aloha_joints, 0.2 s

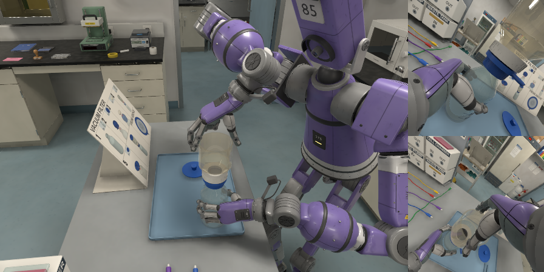R joints 155 22 -105 112 -90 92 -68, 466 -40 299, 0 0 -100, 89 -46 0, 96, tips 15 -12 123, 23 105 124, 6 106 125, -10 40 66. L joints 42 33 -41 117 39 -31 75, 465 -48 93, 1 -94 -34, -100 0 0, 77, tips 16 0 124, 21 -92 125, 4 -93 125, -12 -93 121. Torso joints 436. Base. Camera 819 422 712, -47 -69 -56, -82 57 0
[0.730, 0.568, -0.713, 2.040, 0.686, -0.534, 1.304, 0.80, 0.016, 0.000, 0.124, 0.021, -0.092, 0.125, 0.004, -0.093, 0.125, -0.012, -0.093, 0.121, 2.700, 0.387, -1.837, 1.955, -1.576, 1.604, -1.196, 1.00, 0.015, -0.012, 0.123, 0.023, 0.105, 0.124, 0.006, 0.106, 0.125, -0.010, 0.040, 0.066, 0.436, 0.000, 0.000, 0.000]

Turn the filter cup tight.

[0.731, 0.568, -0.712, 2.041, 0.686, -0.538, 1.306, 0.65, 0.017, -0.033, 0.122, 0.020, -0.073, 0.125, 0.004, -0.083, 0.125, -0.012, -0.088, 0.122, 2.625, 0.592, -1.752, 2.076, -1.695, 1.377, -1.681, 1.00, 0.015, -0.012, 0.123, 0.023, 0.105, 0.125, 0.006, 0.106, 0.125, -0.010, 0.040, 0.066, 0.436, 0.000, 0.000, 0.000]
